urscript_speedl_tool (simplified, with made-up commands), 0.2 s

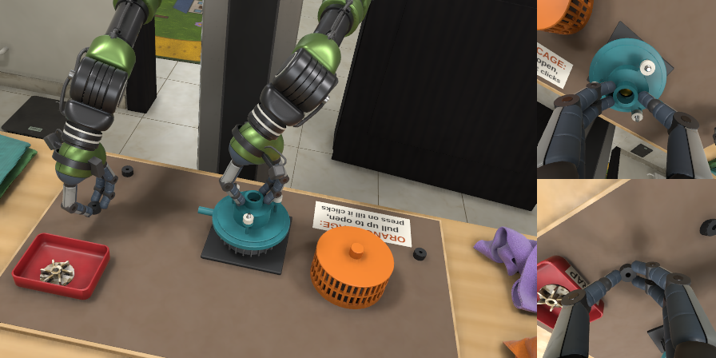R -242 684 677, 6 99 8, 51 -10 86, 12, tips 0 -15 145, 12 15 147, -12 14 146. L 46 616 667, 5 100 2, -93 5 -36, 30, tips 0 24 145, 12 -23 147, -12 -23 146. Base. Camera 740, 8 65 75, 99 -12 0

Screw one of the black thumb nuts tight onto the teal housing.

right: speedl(in_tool([-0.179, 0.072, -0.118, -0.02, 0.07, -0.35]), a=5)
right: rq_move(254)
right: set_thumb([0.000, 0.000, 0.000])
right: set_index([0.000, 0.000, 0.000])
right: set_middle([0.000, 0.000, 0.000])
left: speedl(in_tool([0.005, -0.013, -0.065, 0.00, 0.00, 0.00]), a=5)
left: rq_move(169)
left: set_thumb([0.000, 0.033, 0.000])
left: set_index([0.000, -0.032, 0.000])
left: set_middle([0.000, -0.032, 0.000])
set_base([0.000, 0.000, 0.00])
